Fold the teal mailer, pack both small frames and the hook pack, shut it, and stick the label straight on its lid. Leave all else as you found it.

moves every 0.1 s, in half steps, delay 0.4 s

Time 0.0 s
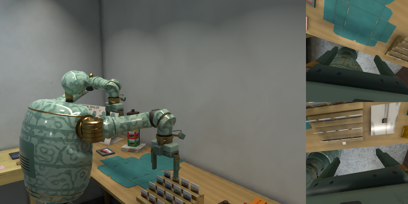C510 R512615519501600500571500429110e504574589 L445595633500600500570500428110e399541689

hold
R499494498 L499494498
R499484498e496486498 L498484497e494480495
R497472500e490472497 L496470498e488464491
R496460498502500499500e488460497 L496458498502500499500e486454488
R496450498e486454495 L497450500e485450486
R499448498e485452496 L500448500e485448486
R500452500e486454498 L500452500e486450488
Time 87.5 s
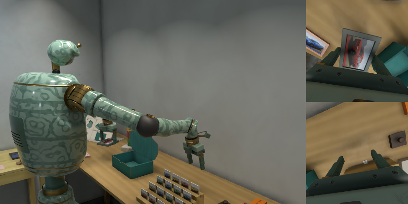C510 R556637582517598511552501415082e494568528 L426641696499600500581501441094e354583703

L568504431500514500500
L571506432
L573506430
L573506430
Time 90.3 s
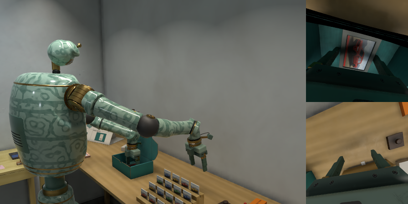C510 R556637581518598511552500415082e494568528 L468668653499600500557500418103e401587658

L489398508500496500500
L474408522500488500500
L449440546500476500500e452496579
L428472564498466501503
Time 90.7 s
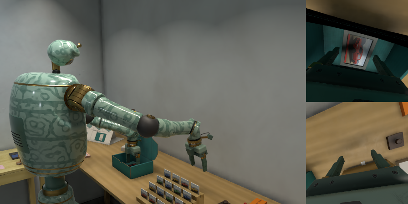C510 R557637581517598511552500415082e494568528 L468658653500600500557500418103e398586665

L417486572498462501500
L414490572500462503500
L413490568501462502500
L411492564501460502500
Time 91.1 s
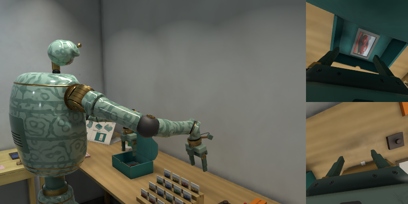C510 R557637581517598511552501415082e494568528 L458644662500600500570500428104e387586681

L407496562498458501500
L403500558498456501500
L401502554501454502500
L400502550501452502500
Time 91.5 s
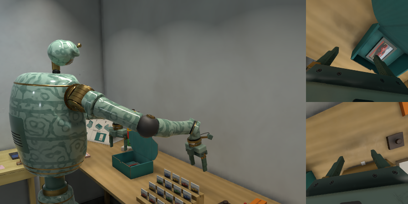C510 R556637581517598511552501415082e494568528 L440642677500600501587500451106e369586695

L402502549500452500500e399488518
L400504550498454501503
L400504550500454503500
L402504549501454502500
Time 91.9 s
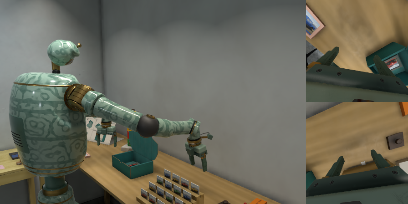C510 R556637581517598511552500415082e494568528 L419642690500600500599500483106e347584703

L403504550500456500500
L404504549500456500500
L403512548501456502500
L412528543501460502500
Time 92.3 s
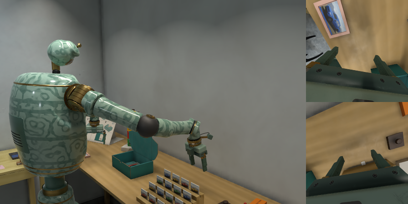C510 R556637581517598511552500415082e494568528 L397643701500600500598500519109e325579705

L442562529500474500500
L472580513500488500500
L491554504
hold
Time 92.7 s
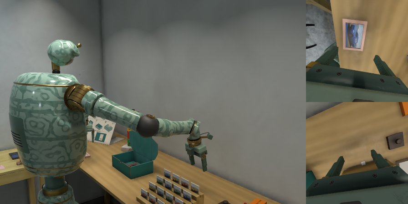C510 R556637581518598511552500415082e494568528 L377647711499600500587501549109e308571703

hold
hold
L504526499
L507550500
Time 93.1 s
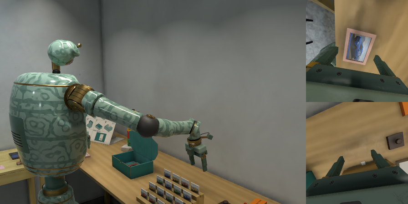C510 R556637581517598511552500415082e494568528 L373658713499600500584501554109e308574702

L503546498
L499530498
L500514500
L500504500
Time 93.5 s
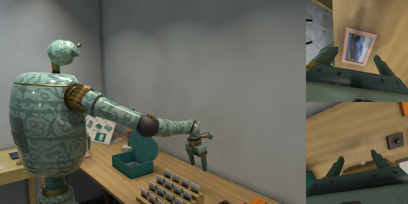C510 R556637581518598511552500415082e494568528 L374664713499600500584501554109e310578701

hold
hold
L500498500500498500497
hold
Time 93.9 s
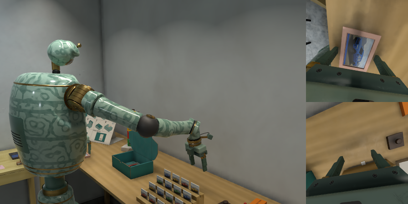C510 R556637581518598511552500415082e494568528 L374668713499600500584501554109e311580700

L500500500500500500497
hold
L499500498500500500497
hold
L500498500500500500497
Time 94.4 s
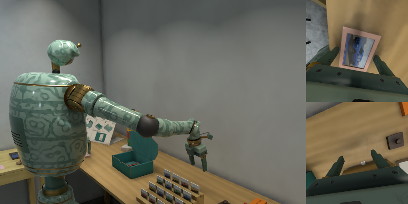C510 R556637581518598511552500415082e494568528 L375668713499600500584501555103e311580700

hold
L500500500502500499497
hold
L497500500500500500497
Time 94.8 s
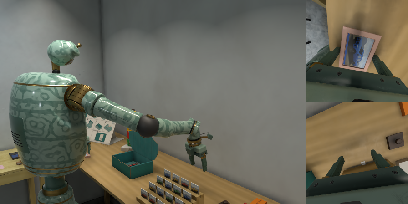C510 R556637581518598511552500415082e494568528 L374668713499600500584501555097e311580700

hold
L500492500
L500458500
L500428500
